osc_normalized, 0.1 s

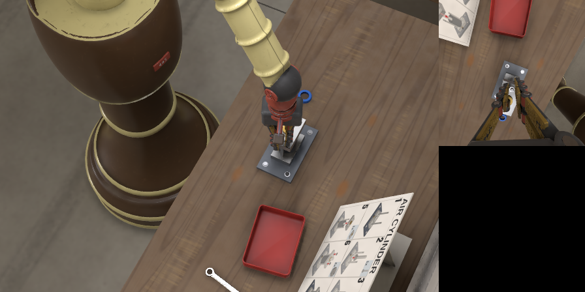R 605 14 138, 0 0 -100, -81 -59 0, 14. Camera 1104 -602 1767, -34 28 -90, 75 66 -8

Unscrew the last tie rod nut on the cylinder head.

[0.005, 0.006, 0.000, -0.001, 0.001, 0.302, 0.85]
